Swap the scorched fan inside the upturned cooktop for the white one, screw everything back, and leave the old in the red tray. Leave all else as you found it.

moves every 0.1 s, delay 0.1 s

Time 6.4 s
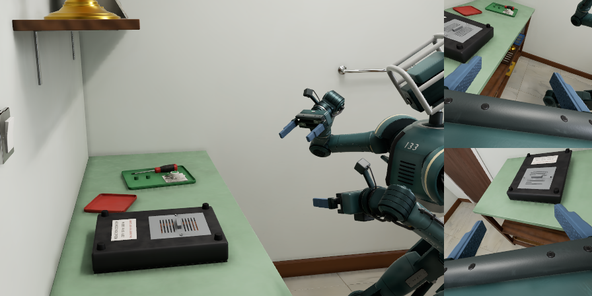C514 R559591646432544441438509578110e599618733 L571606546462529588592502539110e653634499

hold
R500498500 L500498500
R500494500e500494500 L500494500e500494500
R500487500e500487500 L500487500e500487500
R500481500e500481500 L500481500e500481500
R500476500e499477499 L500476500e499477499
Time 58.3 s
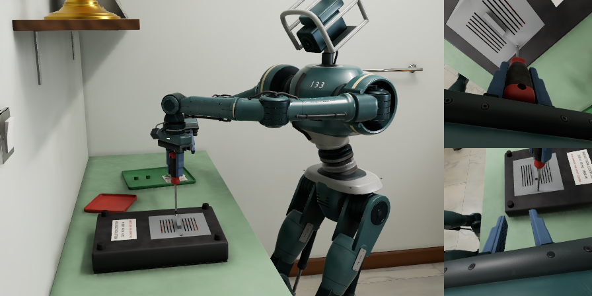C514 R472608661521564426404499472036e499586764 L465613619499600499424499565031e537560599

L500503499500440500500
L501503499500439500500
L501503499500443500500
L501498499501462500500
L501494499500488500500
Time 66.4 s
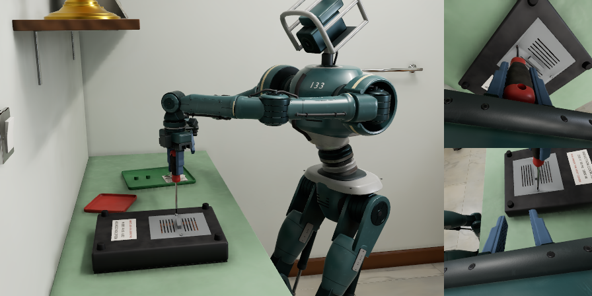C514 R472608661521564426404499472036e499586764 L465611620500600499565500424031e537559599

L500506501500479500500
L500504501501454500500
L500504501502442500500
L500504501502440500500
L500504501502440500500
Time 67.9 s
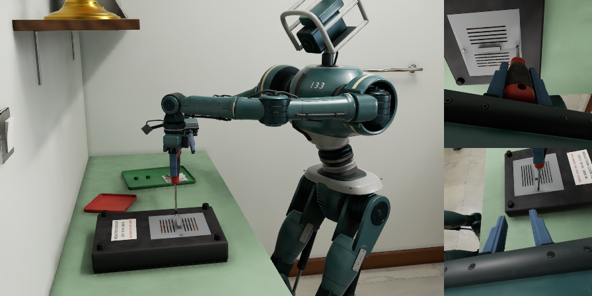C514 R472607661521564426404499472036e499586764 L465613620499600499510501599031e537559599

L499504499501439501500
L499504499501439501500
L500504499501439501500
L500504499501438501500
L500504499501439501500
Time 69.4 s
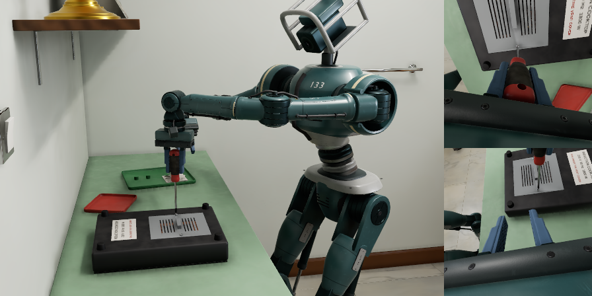C514 R472607661521564426404499472036e499586764 L465611619499600499403499526031e537559599

L500500501499561500500
L500500501500560500500
L500499501500560499500
L500500501499560499500
L500500501499561500500
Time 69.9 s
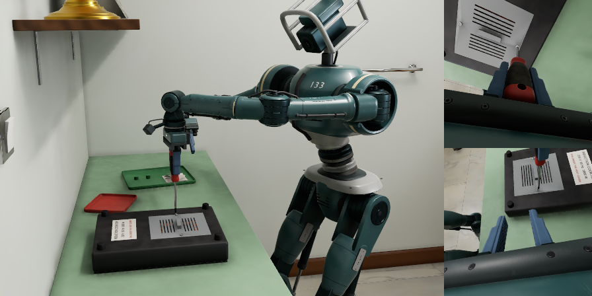C514 R472608661521564426404499472036e499586764 L464611620499600500476500597031e537559599

L500500501499560500500
L500499500500560500500
L501499501500560499500
L501500500499559499500
L501500500499559500500
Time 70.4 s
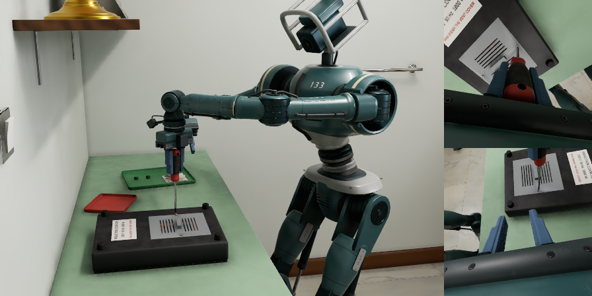C514 R472608661521564426404499472036e499586764 L465611620499600500574500567031e537558599

L501500500499560500500
L501500499499560499500
L501500500499560499500
L501499500500560499500
L501499499500560500500
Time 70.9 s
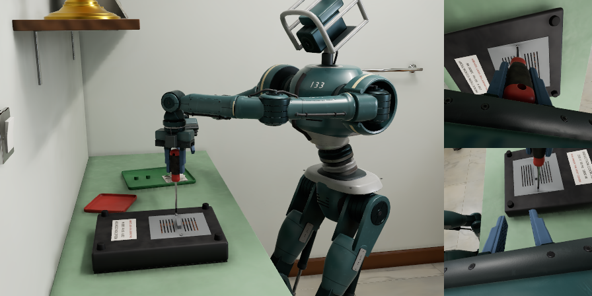C514 R472608661521564426404499472036e499586764 L465611620500600500594500467031e537558599

L500500498499556500500
L500500499499536500500
hold
L500499501500503500500
L500500500
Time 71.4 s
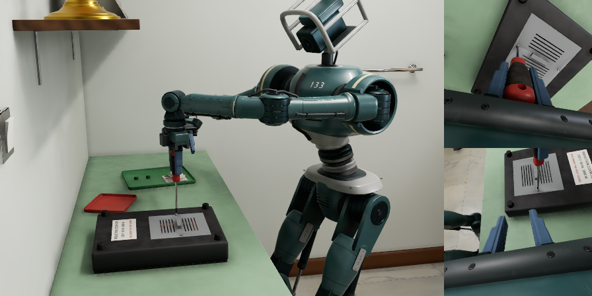C514 R472608661521564426404499472036e499586764 L465611620500600499547500412031e537558598

L500500500
hold
L500503500
L500505500
L500507500
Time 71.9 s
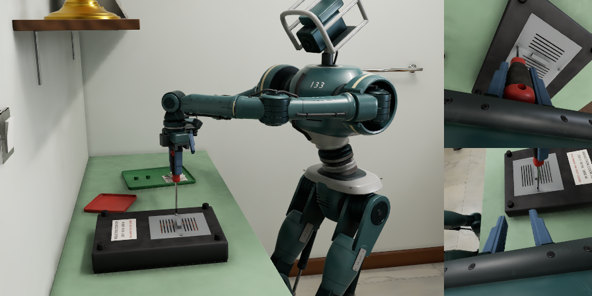C514 R472608661521564426404499472036e499586764 L465611620499600499546500411031e537558598

L499506501500496500500
L500505501501476500500
L499504501501455500500
L499504501502443500500
L499504501501440500500
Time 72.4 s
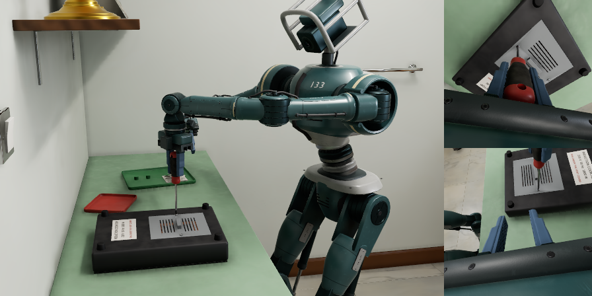C514 R472607661521564426404499472036e499586764 L465613620500600499578500438031e537559599

L499504501501439501500
L499504501501440501500
L498504500502439501500
L498504500502439501500
L498504500501440501500
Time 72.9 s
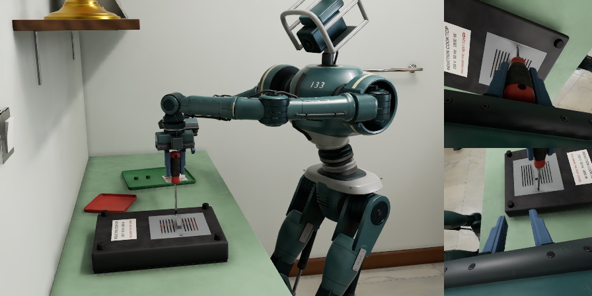C514 R472607661521564426404499472036e499586764 L465613620500600500592500540031e537559600

L498504500501440501500
L498504499501440501500
L499504499501439501500
L499504499501439502500
L499504499500439501500e501506496
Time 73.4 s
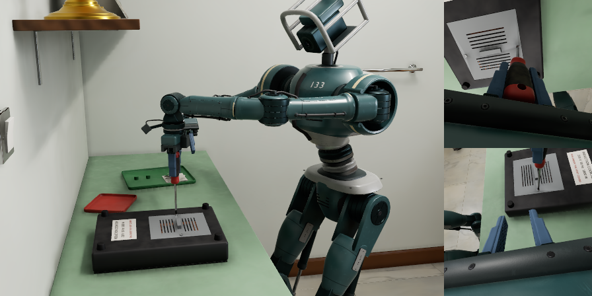C514 R472607661521564426404499472036e499586764 L465613620500600500510500600031e537559600

L499504498501439501500
L499504498500440501500
L500504498500439501500
L500504499500440501500
L500504499500439501500
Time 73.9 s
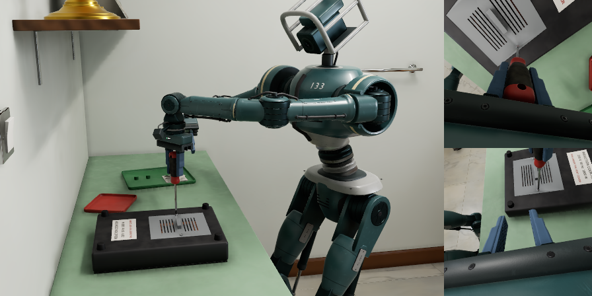C514 R472607661521564426404499472036e499587764 L465613619499600500417499556031e537560599

L500504499500440500500
L501504499501440500500
L501503499501443500500
L501499499500463500500
L500495500500488499500
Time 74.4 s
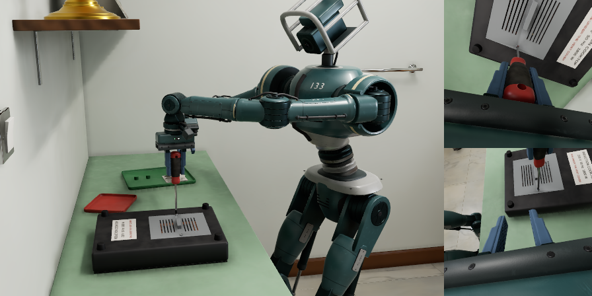C514 R472607661521564426404499472036e499587764 L465613619499600500409499459031e537560598

L500494499499521499500
L500495500499545500500
L500498500499557500500
L499499500499559500500
L499500500499560500500
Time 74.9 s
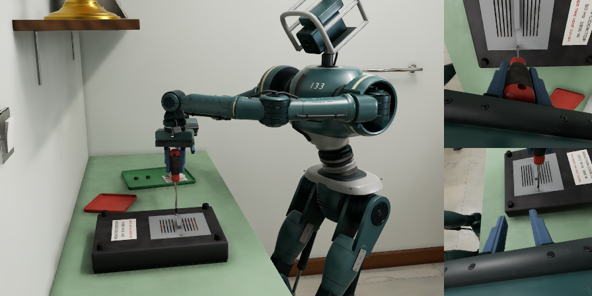C514 R472608661521564426404499472036e499587764 L465611619499600499401499516031e537559598

L499500500500560499500
L499500500500560499500
L499500501499559500500
L499500501499559500500
L500499501499560500500
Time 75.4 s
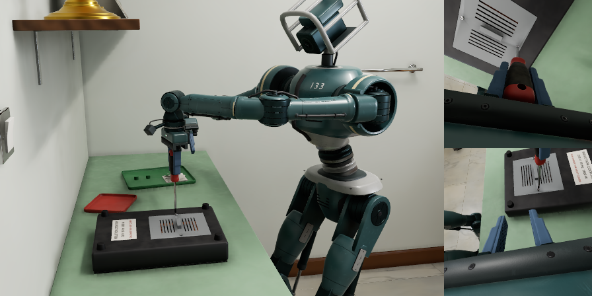C514 R472608661521564426404499472036e499587764 L464611619499600500456500590031e537559599

L500499502500560499500
L500500501499560500500
L500500501499560500500
L500500500499561500500
L501500500500560499500
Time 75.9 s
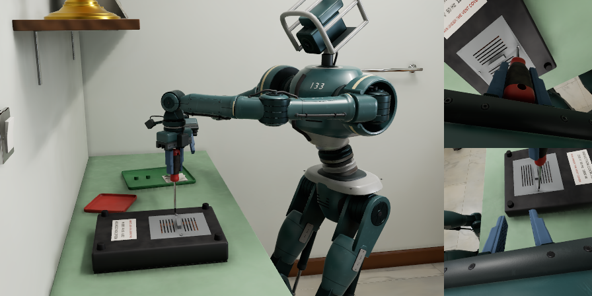C514 R472608661521564426404499472036e499587764 L464611620499600500567501575031e537559599

L501500501499559499500
L501500500499559499500
L501499500499560500500
L501499500500560500500
L501500500499560499500
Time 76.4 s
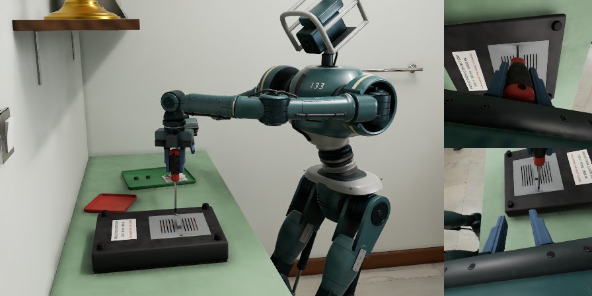C514 R472608661521564426404499472036e499587764 L465611620499600500599501488031e537558599

L501501500499560499500
L501503500499555499500
L501506499500536500500
L500508500500511500500
L500506501501479500500
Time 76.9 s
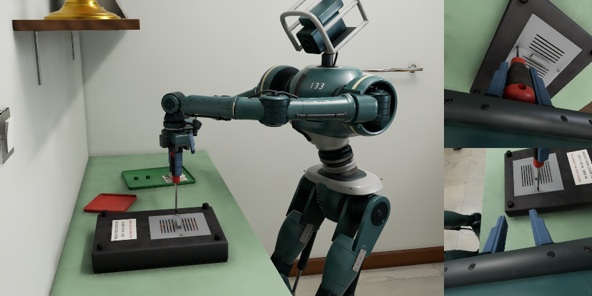C514 R472608661521564426404499472036e499587764 L465612620500600499549500413031e537559599

L499504501501455500500
L499504501502442500500
L499504501502439500500
L499504501501439501500
L499504501501440501500
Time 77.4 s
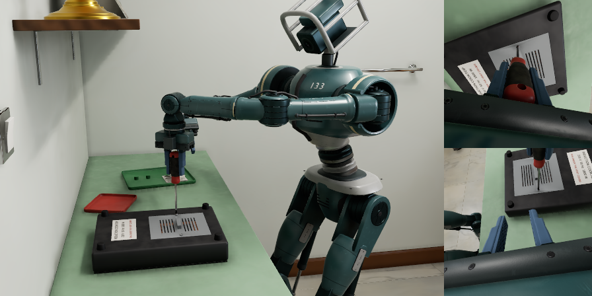C514 R472608661521564426404499472036e499587764 L465613620500600500597500477031e537559599

L498504501501439501500
L498504500502438501500
L498504500501438501500
L498504499501439501500
L498504499501439501500
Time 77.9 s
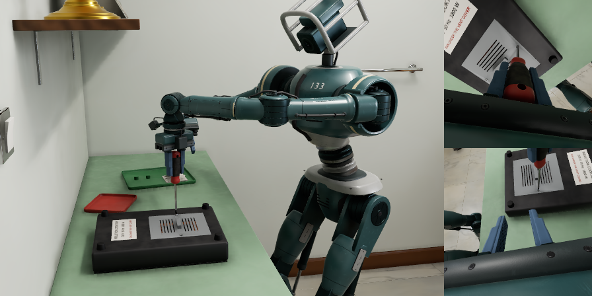C514 R472607661521564426404499472036e499587764 L465612620500600500567501574031e537559600

L499504499501439501500
L499504499501438501500
L499504499500439501500
L499504498500439501500e500505497
Re501500500 L500504498500439501500e501506497
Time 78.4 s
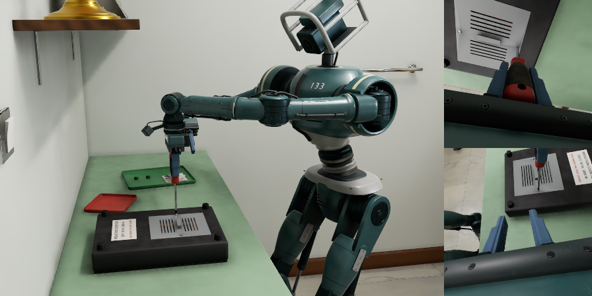C514 R472607661521564426404499472036e499587764 L465612619499600500478500597031e537559599

L500504498501439501500
L500504498500438501500
L500504499500438500500
L500504499500439500500
L501504499500439500500
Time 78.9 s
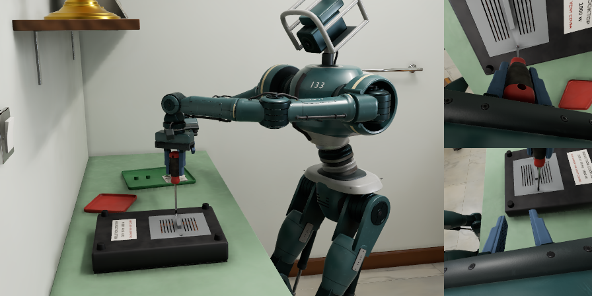C514 R472608661521564426404499472036e499587764 L465612619499600500401499516031e537560598

L501504499500444500500
L501504499500463500500
L501504500500484500500
hold
hold
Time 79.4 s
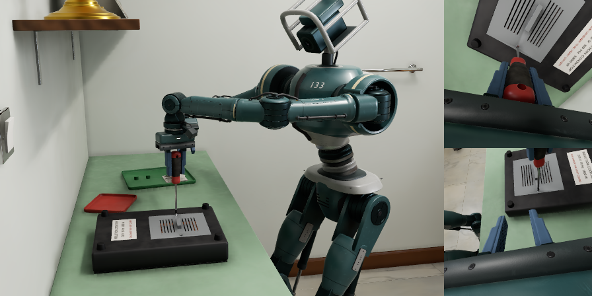C514 R472607661521564426404499472036e499587764 L465612619498600499411498454031e537560598

L500499499
L500494499
L500489499
L500487500500503499500
L500490499500522500500
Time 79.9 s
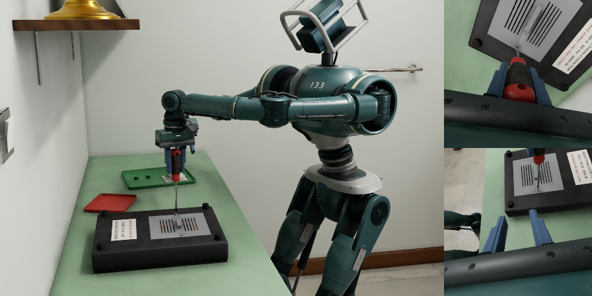C514 R472608661521564426404499472036e499587764 L465610619499600499412499453031e537559598

L500493496499542500500
L501495492499552500500
L501495490499554499500
L502496486499555499500
L502497484500555500500
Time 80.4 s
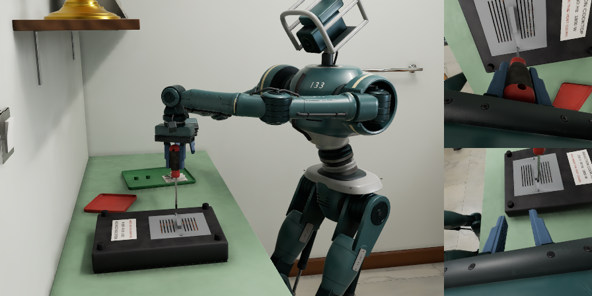C514 R472607661521564426404499472036e499587764 L465606616499600499404499529031e538557596

L503498482500556500500
L503498480499556500500
L504498479499555499500
L504499478499555499500
L505501476500555499500
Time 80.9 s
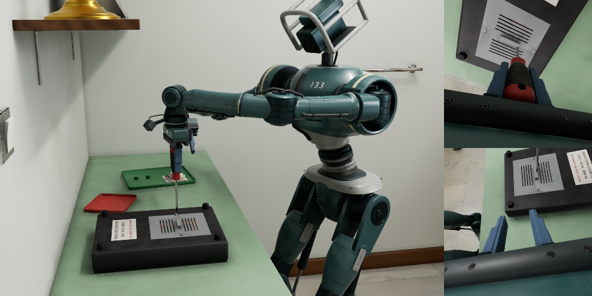C514 R472608661521564426404499472036e499587764 L467605605499600500472500596031e540556590

L505502477500555500500
L505502477500556500500
L505502478499555500500
L505503478499556499500
L505504479499555499500
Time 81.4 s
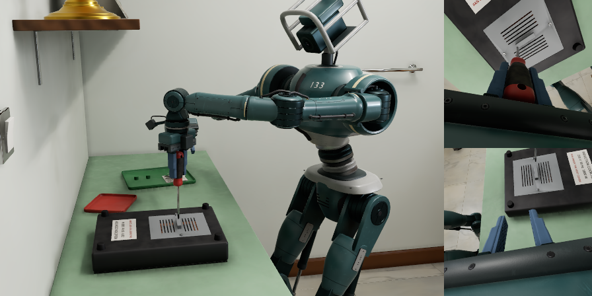C514 R472608661521564426404499472036e499587764 L469606595499600500557501582031e543557582

L505505481499555499500
L505505483499556500500
L504505485500555500500
L503505488500554499500
L502505492499554499500
